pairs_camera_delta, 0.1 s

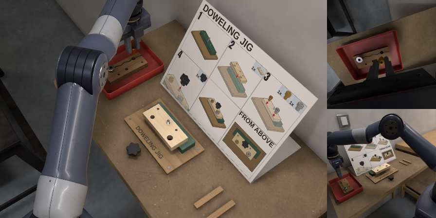R -95 -192 1322, 0 57 82, 81 -47 33, 19. Base. Camera 1055, 0 -58 -82

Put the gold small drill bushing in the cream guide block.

position x=+10 y=+18 z=-43 grip=-18 | base forward=+0 left=+0 turn_left=+0.0
